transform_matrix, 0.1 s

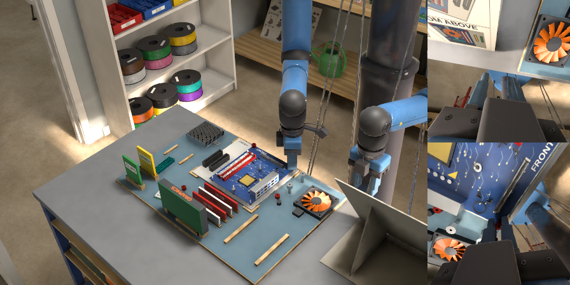R 311 -43 49, 0 0 -100, -76 -65 1, 13. L 290 193 85, 0 0 -100, 1 -100 0, 38. Base. Camera 1231 686 1088, -51 -59 -63, -71 70 -9
right matrix: 0.646 -0.763 -0.004 0.311 -0.763 -0.646 -0.003 -0.043 -0.001 0.005 -1.000 0.049; gripper: 0.013
left matrix: 1.000 0.014 -0.004 0.290 0.014 -1.000 -0.005 0.193 -0.004 0.005 -1.000 0.085; gripper: 0.038
base: 0.000 0.000 0.000

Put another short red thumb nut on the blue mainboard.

right matrix: 0.646 -0.763 -0.004 0.312 -0.763 -0.646 -0.003 -0.043 -0.001 0.005 -1.000 0.047; gripper: 0.023
